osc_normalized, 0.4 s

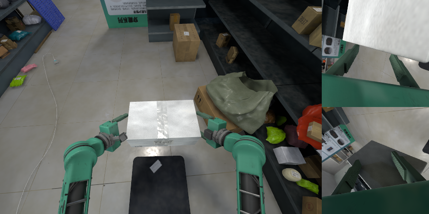R 522 -179 672, 69 41 -59, -64 -3 -77, 85. L 512 162 670, 72 -37 -59, -64 -3 -77, 85. Base. Head 0 58. Camera 268 0 1220, 53 0 -85, 0 -100 0

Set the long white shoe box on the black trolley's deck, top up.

[0.000, 0.000, 0.000, 0.000, 0.000, 0.000, -0.63, 0.000, 0.000, 0.000, 0.000, 0.000, 0.000, -0.63, -0.069, 0.063, 0.030, 0.000, 0.000]
